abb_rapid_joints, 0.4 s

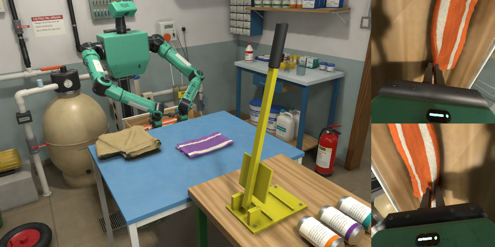R joints 70 8 -113 73 -69 75 -30, 444 17 732, -57 1 -82, 82 -2 -57, 11. L joints 43 33 -68 84 76 -104 -44, 456 205 731, -57 2 -82, -82 1 57, 6. Torso joints 675. Base. Camera 2196 -672 1586, -80 43 -41, 49 87 -5
T_ROB_R: MoveAbsJ [70.0,7.8,-112.7,72.7,-69.3,74.6,-29.7], vmax, fine, tool0;
T_ROB_R: g_MoveTo 11.5;
T_ROB_L: MoveAbsJ [42.7,32.9,-68.1,83.7,76.4,-104.0,-43.6], vmax, fine, tool0;
T_ROB_L: g_MoveTo 5.8;
Set_torso [675.2];
Set_base [0.0,0.0,0.0];

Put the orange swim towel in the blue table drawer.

T_ROB_R: MoveAbsJ [69.2,7.1,-112.3,70.0,-67.9,76.4,-31.6], vmax, fine, tool0;
T_ROB_R: g_MoveTo 8.4;
T_ROB_L: MoveAbsJ [43.6,32.4,-69.1,81.9,77.5,-104.2,-44.2], vmax, fine, tool0;
T_ROB_L: g_MoveTo 5.3;
